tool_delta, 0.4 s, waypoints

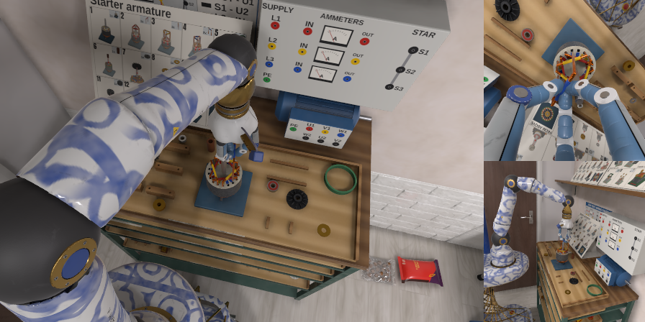R 5 580 345, 3 100 -1, -100 3 4, 0, tips 0 -9 146, 5 5 146, -6 5 145. Base. Camera 797, 4 87 48, 100 -4 0

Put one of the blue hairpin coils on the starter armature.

R501501510502498500503t500515492i484489488m516489489 B500500500
